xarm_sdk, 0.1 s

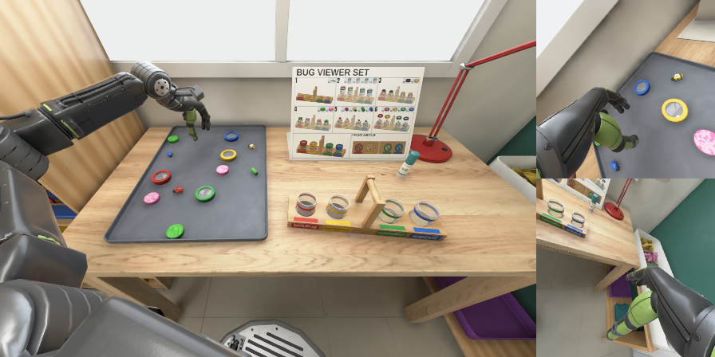R 194 -466 919, 0 0 -100, 99 -14 0, 96, tips 15 -12 123, 21 106 124, 4 106 125, -13 107 122, -28 104 102. L 565 442 837, 0 0 -100, -100 -9 0, 52, tips 14 -13 125, 24 -80 126, 6 -80 125, -10 -40 66, -21 -39 59. Base. Head 20 45. Camera 96 28 1191, 67 24 -71, 34 -94 0
right.set_servo_cartesian([194.2, -466.1, 918.7, 179.9, -0.1, 81.8])
right.set_gripper_position(850)
right.move_thumb(15.0, -12.1, 123.0)
right.move_index(21.1, 105.7, 124.2)
right.move_middle(4.0, 106.4, 125.3)
right.move_ring(-12.5, 106.7, 121.6)
right.move_little(-28.1, 104.4, 102.2)
left.set_servo_cartesian([564.6, 441.6, 837.4, -179.8, -0.1, -84.9])
left.set_gripper_position(462)
left.move_thumb(14.5, -13.1, 124.6)
left.move_index(24.0, -80.3, 125.7)
left.move_middle(6.4, -80.4, 125.4)
left.move_ring(-10.1, -40.2, 65.7)
left.move_little(-21.3, -39.5, 59.0)
base.move(0.0, 0.0, 0.0)
head.move(19.9, 44.9)

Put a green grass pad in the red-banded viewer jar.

right.set_servo_cartesian([194.3, -466.2, 919.1, 179.9, -0.2, 81.8])
right.move_thumb(14.9, -12.0, 123.1)
right.move_index(21.1, 105.6, 124.3)
right.move_ring(-12.6, 106.7, 121.6)
left.set_servo_cartesian([572.8, 505.8, 821.8, -179.5, -0.1, -80.0])
left.set_gripper_position(464)
left.move_thumb(14.5, -13.2, 124.6)
left.move_index(23.9, -81.0, 125.7)
left.move_middle(6.3, -81.0, 125.4)
left.move_ring(-10.2, -40.6, 65.5)
left.move_little(-21.8, -39.6, 58.2)
